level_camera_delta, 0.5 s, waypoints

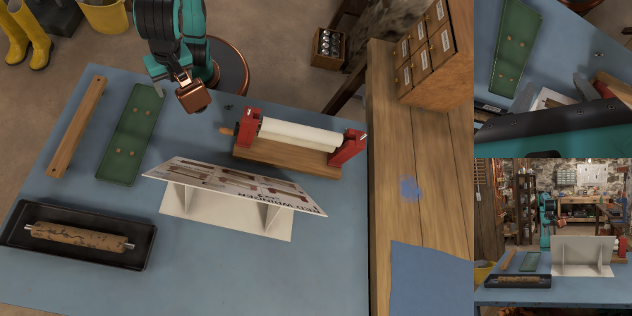R -118 605 449, 1 100 0, 87 -1 49, 75. Camera 805, 9 93 36, 99 -10 0

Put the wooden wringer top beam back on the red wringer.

R299548549500551501500
